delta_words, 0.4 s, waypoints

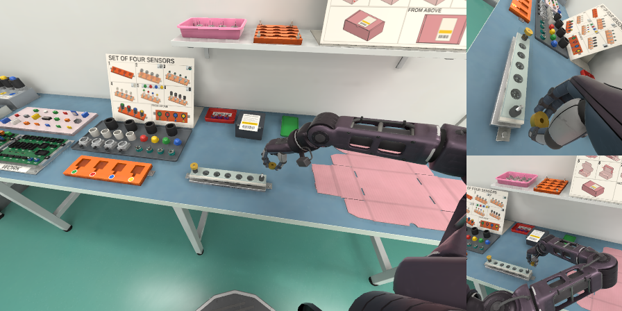R 123 429 371, 0 100 0, -81 0 58, 17, tips 13 23 104, 20 52 105, 5 53 106, -8 34 50, -17 33 45. Base. Head -12 46. Camera 526, 0 72 69, 100 0 0

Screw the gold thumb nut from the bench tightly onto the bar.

R left 29 down 10 near 10 ccw 17 close 15t501512497i499494498m500493497r500501498l500501499 B500500500
